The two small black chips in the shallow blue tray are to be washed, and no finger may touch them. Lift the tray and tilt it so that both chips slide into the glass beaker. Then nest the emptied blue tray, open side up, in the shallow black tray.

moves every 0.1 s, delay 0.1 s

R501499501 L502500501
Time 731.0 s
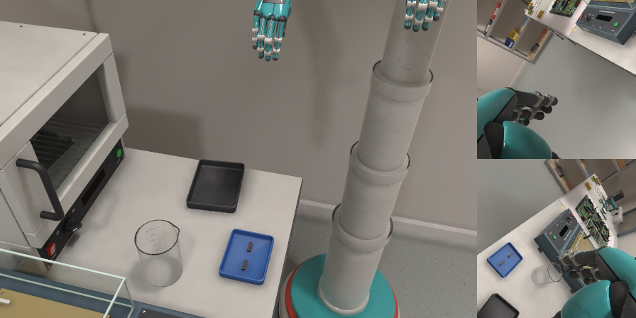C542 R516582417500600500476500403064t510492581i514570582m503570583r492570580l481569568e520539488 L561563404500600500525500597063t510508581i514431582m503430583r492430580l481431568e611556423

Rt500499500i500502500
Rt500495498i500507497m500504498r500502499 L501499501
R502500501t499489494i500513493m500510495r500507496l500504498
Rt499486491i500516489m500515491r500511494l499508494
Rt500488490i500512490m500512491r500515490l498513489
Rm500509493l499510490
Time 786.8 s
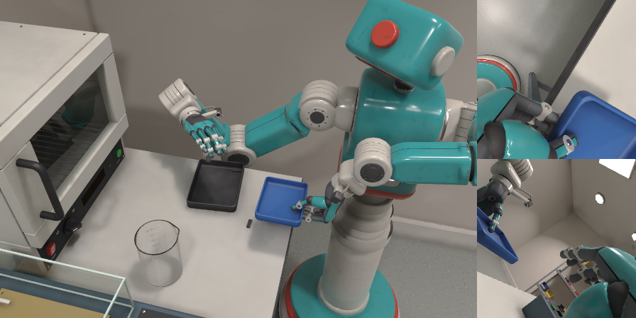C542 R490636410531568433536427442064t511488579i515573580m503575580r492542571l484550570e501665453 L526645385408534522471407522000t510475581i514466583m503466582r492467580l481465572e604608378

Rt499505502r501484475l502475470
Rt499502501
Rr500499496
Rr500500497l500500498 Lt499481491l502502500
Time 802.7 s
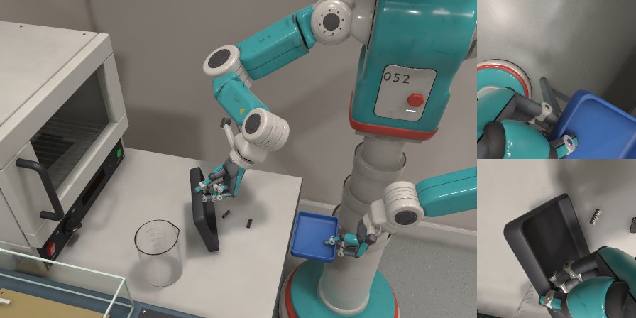C542 R481639392409528470527596507000t507528582i512536583m500536582r494528537l486527533e496611449 L543668383409534522470407521000t511475581i514466583m503466582r492467580l482467571e615612384

R488501510500510486500
R489502511499510485500
R490503512499510485500
R490504512498510486500
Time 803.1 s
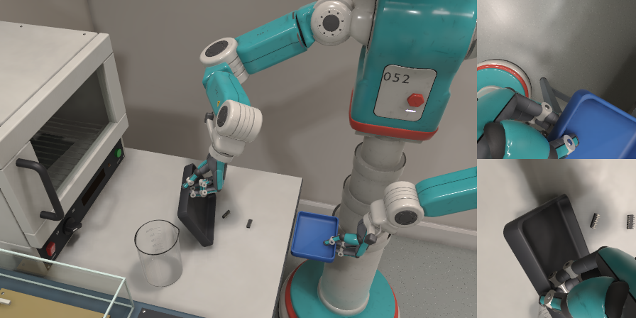C542 R476640396414547483548588501000t506528582i512536583m500536582r494528537l486527533e494608451 L543668383409534522470407521000t511475581i514466583m503466582r492467580l482467571e615612384

R490504512498510486500
R491505513497510485500
R493506513497509485500
R494506513496509486500
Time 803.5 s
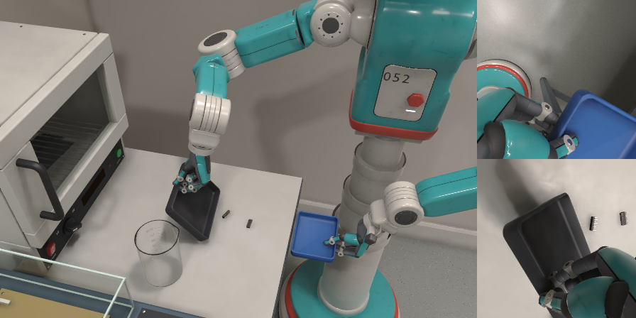C542 R472643401424565493565575490000t506528582i512536583m500536582r494528537l486527533e493606455 L543668383409534522470407521000t511475581i514466583m503466582r492467580l482467571e615612384

R494506513496509486500e502503506
R494507514496509486500
R496508513495508485500
R497509513494508485500
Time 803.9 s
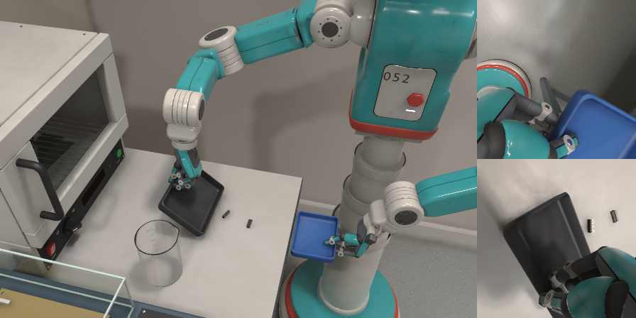C542 R469647406439579498577559477000t506528582i512536583m500536582r494528537l486527533e494607458 L543668383409534522470407521000t511475581i514466583m503466582r492467580l482467571e615612384

R497510512494507485500
R498510511493506485500
R500511509493505485500
R500512509493505485500
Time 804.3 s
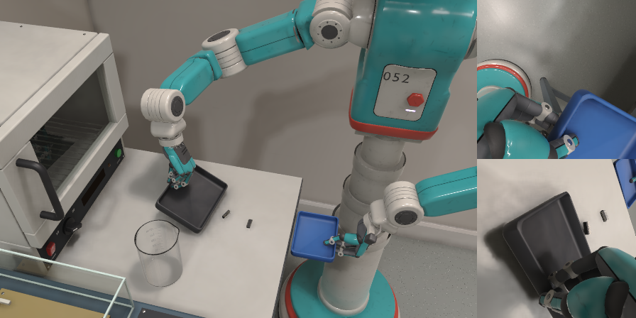C542 R468652410458591494585537464000t506528582i512536583m500536582r494528537l486527533e495610459 L543668383409534522470407521000t511475581i514466583m503466582r492467580l482467571e615612384

R500513507492504485500
R501513505492503486500
R501510503494501488500
R502506502496500492500
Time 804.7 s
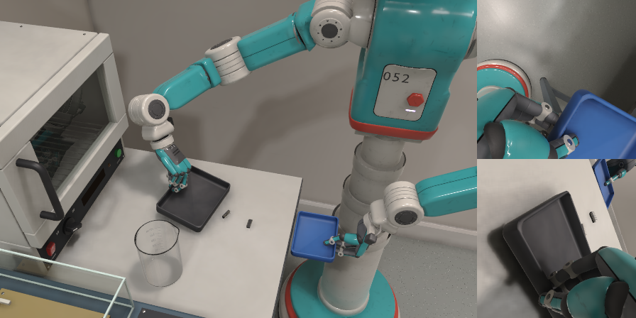C542 R468658412478596486589514457000t506528582i512536583m500536582r494528537l486527533e497613456 L543668383409534522470407521000t511475581i514466583m503466582r492467580l482467571e615612384

R502503501498500496500
hold
hold
hold
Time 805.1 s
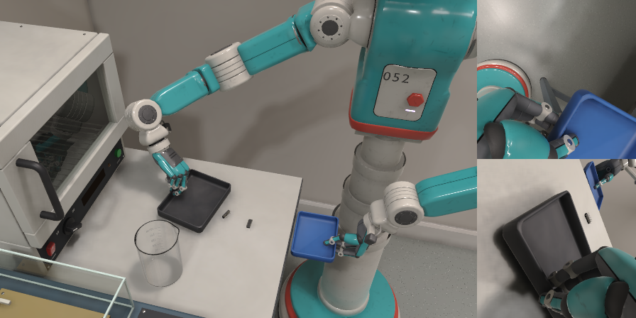C542 R468659412483597483590508456000t506528582i512536583m500536582r494528537l486527533e497613454 L543668383409534522470407521000t511475581i514466583m503466582r492467580l482467571e615612384

hold
hold
R503498502
hold
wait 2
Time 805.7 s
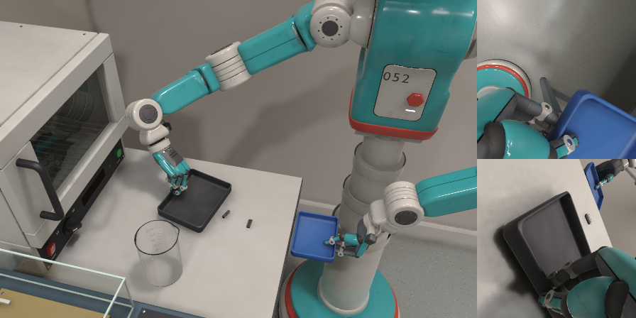C542 R468659412483597483590508456000t506528582i512536583m500536582r494528537l486527533e497613455 L543668383409534522470407521000t511475581i514466583m503466582r492467580l482467571e615612384

R506499499
R509499498499499500500
R512499497499497499500
R513499495500495499500
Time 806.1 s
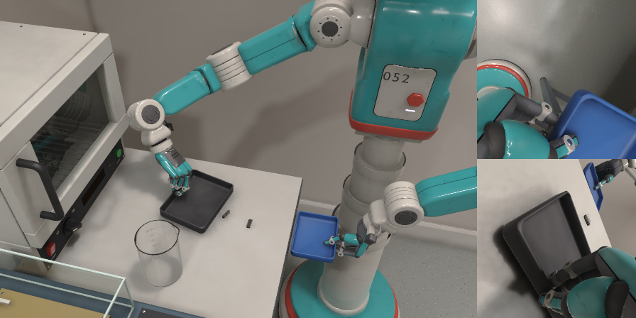C542 R470659412484597482590507457000t506528582i512536583m500536582r494528537l486527533e497614456 L543668383409534522470407521000t511475581i514466583m503466582r492467580l482467571e615612384

R513500493500494499500
R513500492499493500500
R512499492499493500500
R512499492500493500500
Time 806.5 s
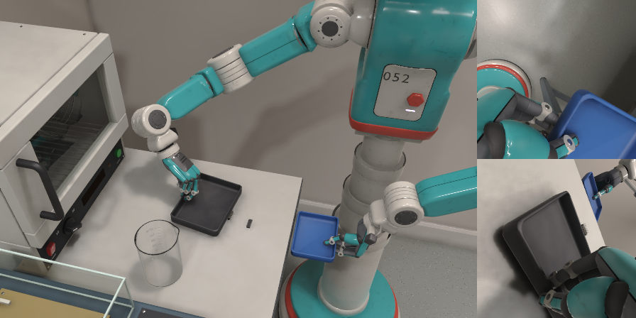C542 R475660408486597481594506466000t506528582i512536583m500536582r494528537l486527533e498615454 L543668383409534522470407521000t511475581i514466583m503466582r492467580l482467571e615612384

R512499492500493500500
R513499493500493500500
R514498494500495500500
R514499496500497500500
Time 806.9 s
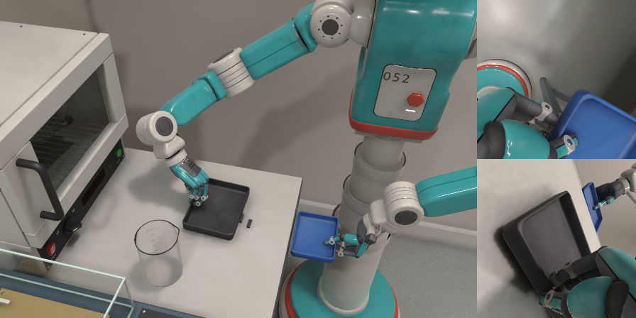C542 R480659404489597480597506475000t506528582i512536583m500536582r494528537l486527533e498617452 L543668383409534522470407521000t511475581i514466583m503466582r492467580l482467571e615612384

R515499497
R515499497
R515499497t502522489
R515499497
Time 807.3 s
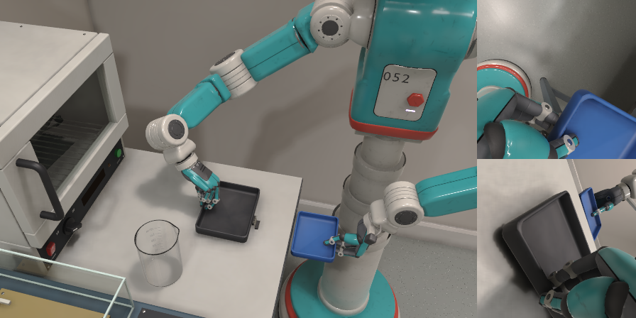C542 R485659402489597480597506477000t506528582i512536583m500536582r494528537l486527533e500618454 L543668383409534522470407521000t511475581i514466583m503466582r492467580l482467571e615612384

R516499498
R516499498
R515499498
R514499498
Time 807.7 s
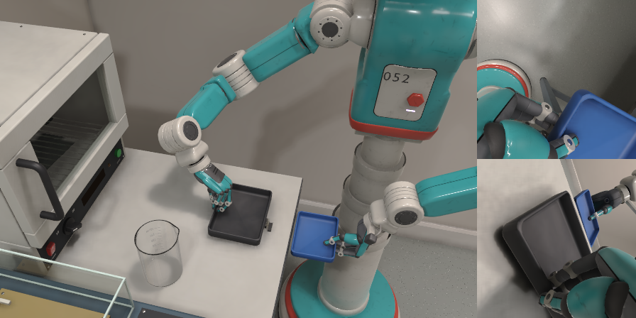C542 R491659401489597479597506477000t507528582i512536583m500536582r494528537l486527533e501620456 L543668383409534522470407521000t511475581i514466583m503466582r492467580l482467571e615612384

R512499498
R509499499
R506499500
hold
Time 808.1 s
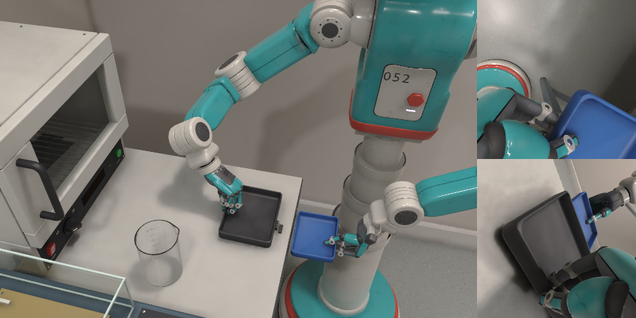C542 R495659400489597479597506477000t507528582i512536583m500536582r494528537l486527533e502620456 L543668383409534522470407521000t511475581i514466583m503466582r492467580l482467571e615612384

hold
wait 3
R500499501
hold
hold
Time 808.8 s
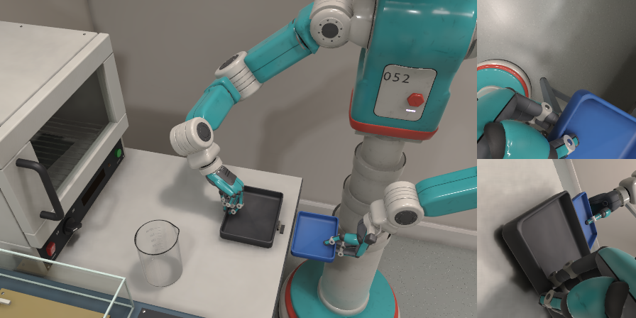C542 R495660400489597479597506477000t507528582i512536583m500536582r494528537l486527533e502620456 L543668383409534522470407521000t511475581i514466583m503466582r492467580l482467571e615612384

hold
L501498507498501498500
L501497511496501495500
L500496509496500496500
L500497506497500498500
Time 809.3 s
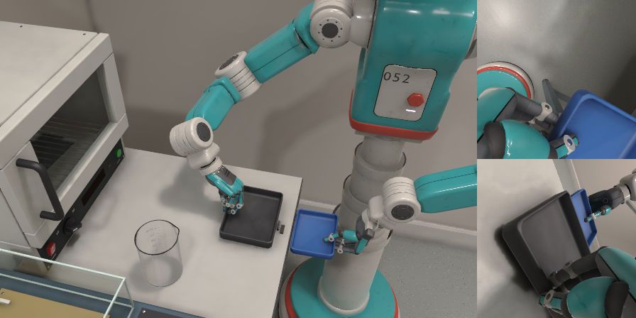C542 R495659400489597479597506477000t507528582i512536583m500536582r494528537l486527533e502620456 L543667386410539522466409524000t511475581i514466583m503466582r492467580l482467571e614612384

hold
hold
hold
R504499500 L501499501
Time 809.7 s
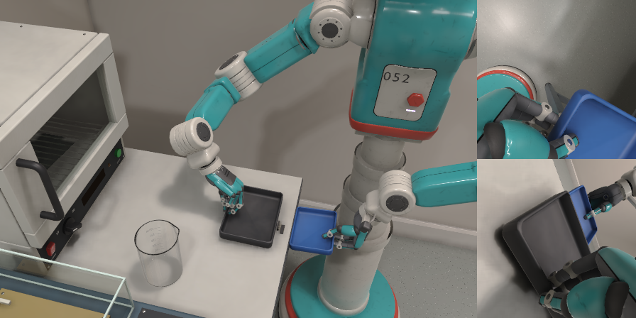C542 R495659400489597479597506477000t507528582i512536583m500536582r494528537l486527533e502620456 L542667386411540521465410526000t511475581i514466583m503466582r492467580l482467571e614612384

R506499500
R508499500
R508499499
R508499499
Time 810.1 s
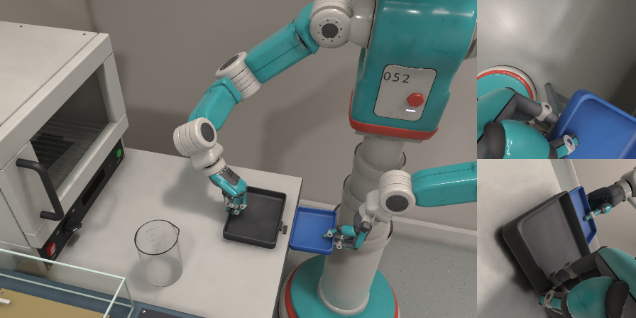C542 R498659399489597479597506477000t507528582i512536583m500536582r494528537l486527533e502621456 L542667386411540521465410526000t511475581i514466583m503466582r492467580l482467571e614612384

R507499500
R507499500
R506499500
R506499500
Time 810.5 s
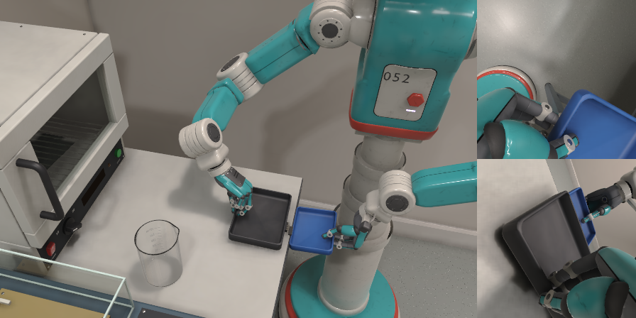C542 R500659399489597479597506477000t507528582i512536583m500536582r494528537l486527533e502621457 L542667386411540521465410526000t511475581i514466583m503466582r492467580l482467571e614612384

R506499500
R506499500
R506499500
R505499500
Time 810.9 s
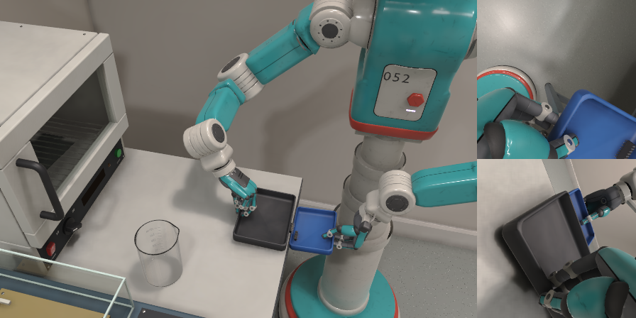C542 R502659398489597479597506477000t507528582i512536583m500536582r494528537l486527533e503622457 L542667386411540521465410526000t511475581i514466583m503466582r492467580l482467571e614612384

R505499500
R506499500
R506499500 Lt499481492i498517491r499501500
hold
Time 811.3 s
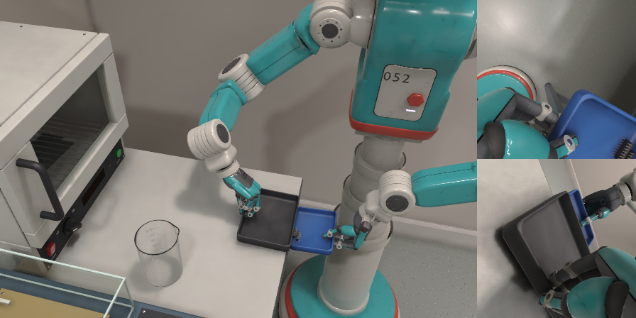C542 R504659398489597479597506477000t507528582i512536583m500536582r494528537l486527533e503622457 L542667386411540521465410526000t511475581i514466583m503466582r492467580l482467571e614612384

hold
hold
R498499502
R495499503
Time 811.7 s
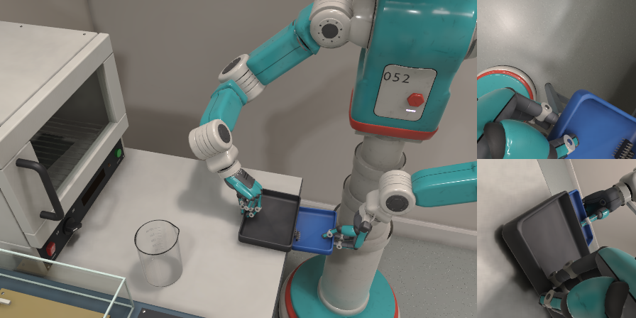C542 R503659398489597479597506477000t507528582i512536583m500536582r494528537l486527533e503622457 L542667386411540521465410526000t510475581i514466583m503466582r491467580l482467571e614612384

R491499506500499500500
R488499508
R487499510499499500500
R487499511 L501499501
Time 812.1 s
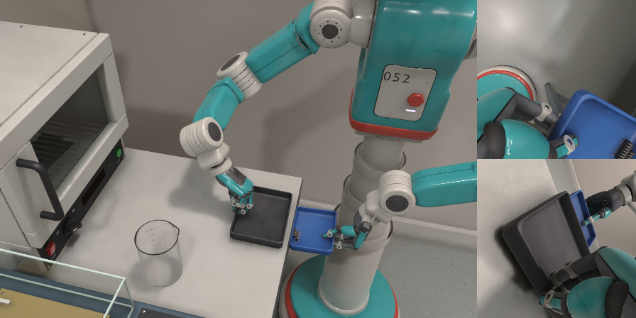C542 R498659400490597479597506478000t507528582i512536583m500536582r494528537l486527533e502621458 L542667386411540521465410526000t510475581i514466583m503466582r491467580l482467571e614612384

R488499513500499500500 L501496501
R489499513500498500500 L502493501
R489499514500498500500 L502487500
R489499514 L500482498
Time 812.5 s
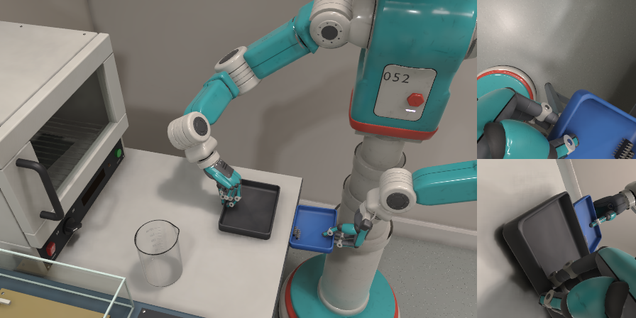C542 R493659406491597478598505480000t507528582i512536583m500536582r494528537l486527533e501619460 L543664386411540521465410526000t510475581i514466583m503466582r491467580l482467571e615611383

R490499514500498500500 L498480497500499500500e497485493
R490499514 L496480497e495486494
R489499514500498500500 L493481496500498500500
R489499514 L492482495500496501500t499481491r501502499l502503499
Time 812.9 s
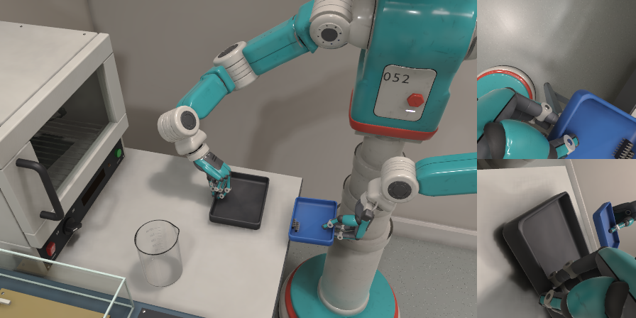C542 R488659411491597478598505483000t507528582i512536583m500536582r494528537l486527533e500617462 L540656384411540519465410525000t510475581i514466583m503466582r491467580l482467571e614606381

R490500514500499500500 L490484495500494501500
R489500513500499499500 L489485495500493501500
R489501512500498498500 L488486494500492501500
R488501511500498498500 L487488493500491501500
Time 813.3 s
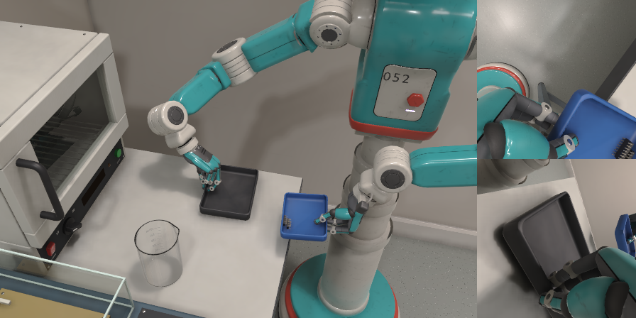C542 R483660416494597478599503485000t507528582i512536583m500536582r494528537l486527533e499616463 L535650381409539511463409522000t510475581i514466583m503466582r492467580l481467572e610604381

R487501511500499498500 L486489493499491501500
R487501509499500498500 L485490493499491501500
R490500506 L485491493500490501500
R494499504t501523488i500486493m503489494 L485492493500490501500
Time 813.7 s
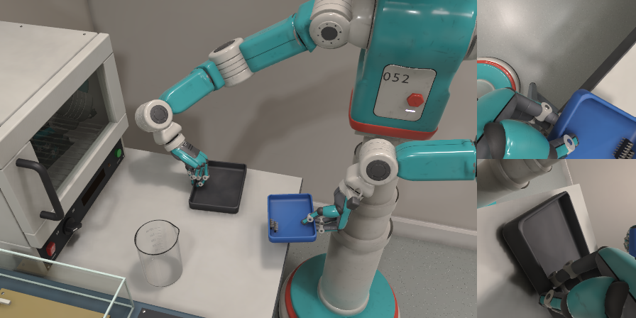C542 R477661419497597477599500485000t507528582i512536583m500536582r494528537l486527533e498614460 L528646378408538498462409517000t510475581i514466583m503466582r492467580l481467572e604603382

R498499503501499500500t502526485i500485492m503488493 L484493493500490501500
Rt501522489i500488494m502490494 L483494493500491501500
R502500501500500500500t501523488i499489495m501489494 L483496494500491501500e480505510
Rt502526485i498488494m499488493 L484497494499492501500e480506511
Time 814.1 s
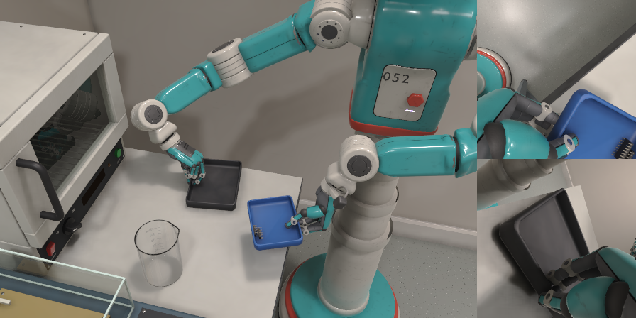C542 R476660420497597477599500486000t507528582i515535582m506536582r494528537l486527533e497614459 L521644374408537485461409511000t510475581i514466583m503466582r492467580l481467572e596603385

Rt501524487i498490495m497489494 L484498493499493501500
Rt501527484i496494497m498488493 L484499493500495501500
Rt503530482i496491496m498487492 L488500496500497501500
Rt504530481i497487493m498486491 L493501498
